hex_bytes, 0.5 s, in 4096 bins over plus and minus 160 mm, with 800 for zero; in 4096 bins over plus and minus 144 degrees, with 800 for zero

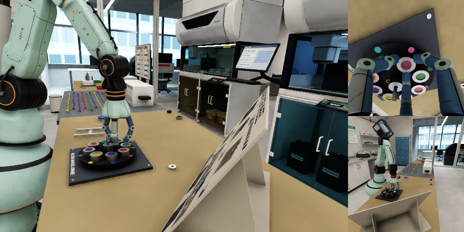R -184 283 660, 1 100 0, 90 0 -43, 28, tips 0 -22 145, 20 11 146, -18 11 145. Base. Camera 328, 1 27 96, 100 -4 0

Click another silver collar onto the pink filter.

7FF802854800800800E918008008007F981F7FD8077F67ED800800800
